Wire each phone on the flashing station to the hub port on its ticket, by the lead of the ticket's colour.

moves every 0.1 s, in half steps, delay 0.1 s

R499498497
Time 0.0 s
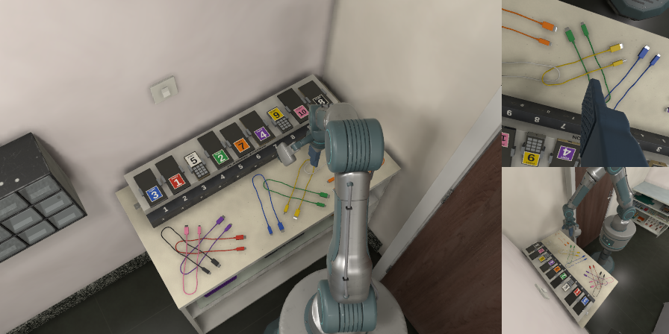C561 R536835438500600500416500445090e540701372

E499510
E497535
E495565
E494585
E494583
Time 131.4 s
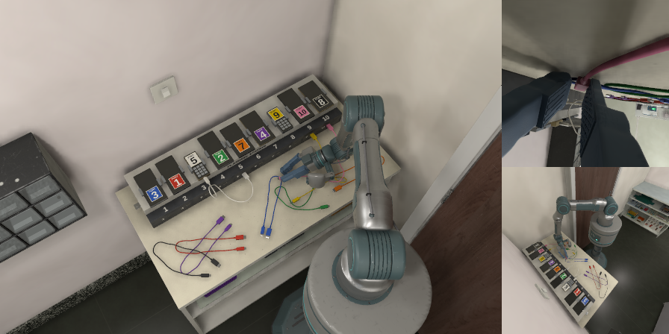C561 R512898455416547475522487403012e566776444

hold
hold
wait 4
R500496497
R500490497
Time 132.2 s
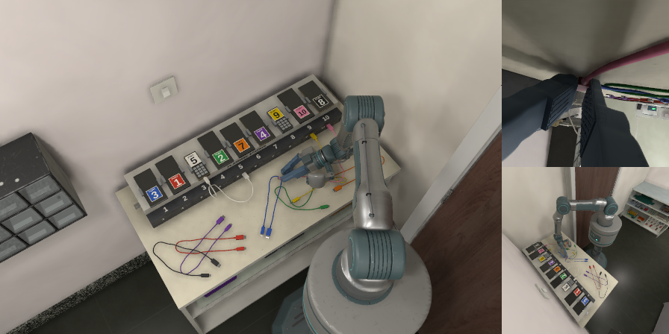C561 R512898455416547475522487403010e566776444

R499480498
R499474498
R499470498
R500470497
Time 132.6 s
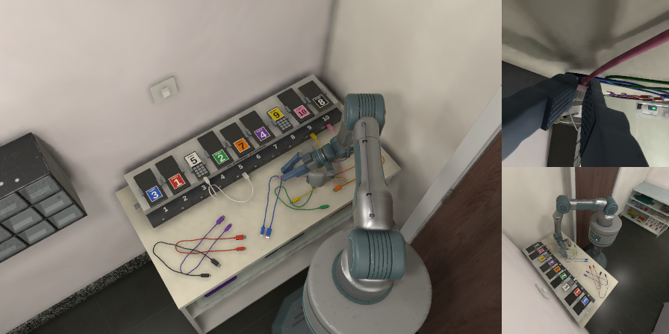C561 R512896455416548475522487403010e566773444

R500480497
hold
hold
hold
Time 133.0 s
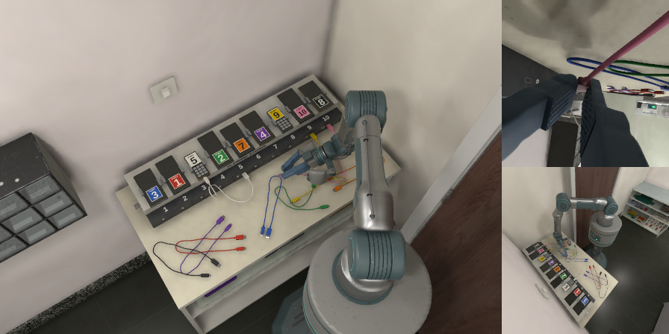C561 R512892455416548475522487403010e566769443

R499484498500504500500
R501468502502510499500
R513454518503524497500
R528448537500538497500
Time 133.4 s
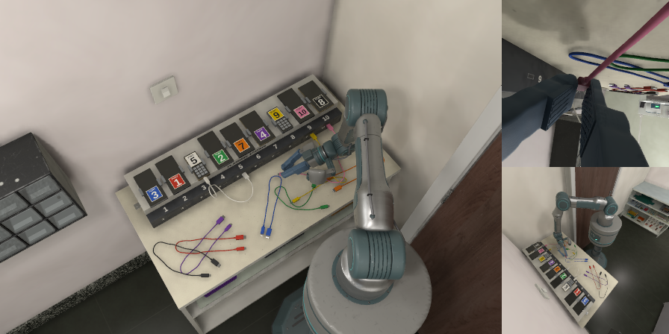C561 R512889455415548478519487403010e566766443

R546454561500552497500
R557464575500558497500
R564472584501562496500
R566472585499564494500
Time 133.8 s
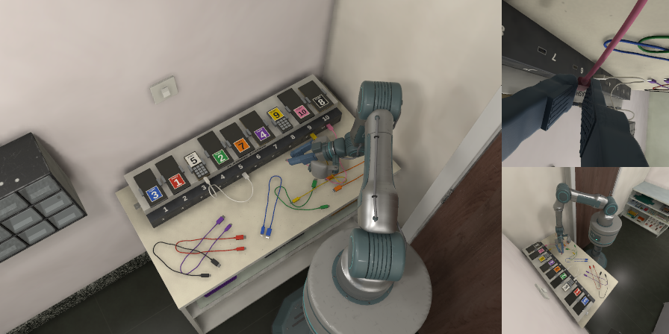C561 R520881467414550507485487402010e574755440

R568472586500564493500
R568472584498564495500
R565476580500560496500
R554478574499556496500
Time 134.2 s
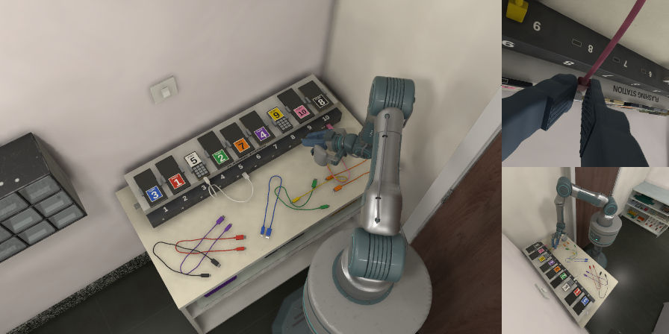C561 R534876485427554543443488418010e578747437

R529484562499546496500
R504488552499534496500
R489494539500520498500
R485494526
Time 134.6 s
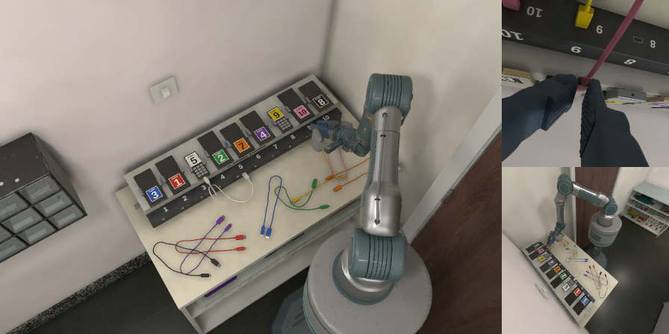C561 R541873499446556563420489441010e574743436

R491496513
hold
hold
hold
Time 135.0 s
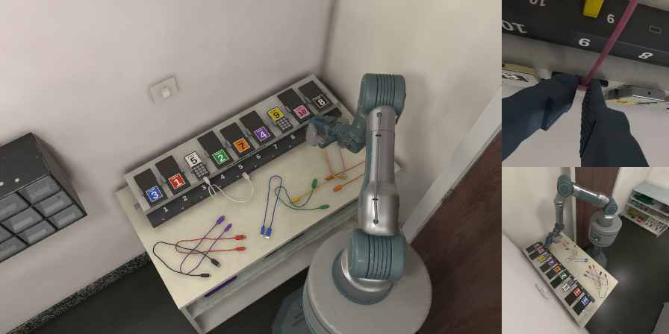C561 R540873503449556565418489444010e571743436

hold
R496504498500500496500
R494512498501502494500
R492512499
R496508499501500496500
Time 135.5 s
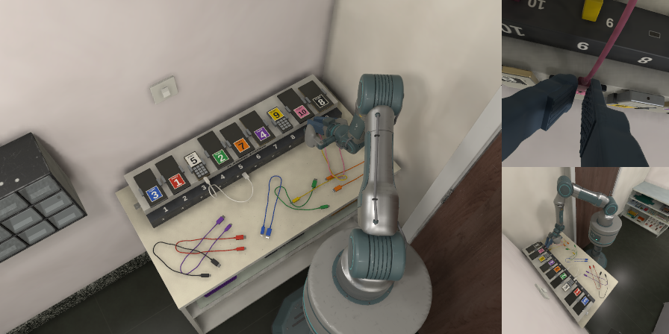C561 R539875503450557565417491445010e570744437

R498502500
R498498502
R495498503500500502500
R497498503
